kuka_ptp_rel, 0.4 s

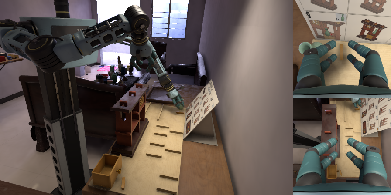R joints 79 3 -57 67 96 -94 37, 474 105 458, -26 53 -81, 90 43 -1, 22, tips 19 -19 131, 19 19 131, -19 19 131, -19 -19 131. L joints 48 79 -102 75 -159 13 4, 421 608 81, 51 27 -82, 47 -88 0, 25, tips 19 21 131, 19 -21 131, -19 -21 131, -19 21 131. Torso joints 915. Base. Camera 945 -483 628, -56 73 -39, 78 62 3

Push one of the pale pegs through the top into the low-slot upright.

R: GRIP(21.8)
L: PTP_REL {A1 -6.73, A2 -4.66, A3 4.73, A4 -6.11, A5 -6.27, A6 -1.54, A7 6.69}
L: GRIP(25.7)
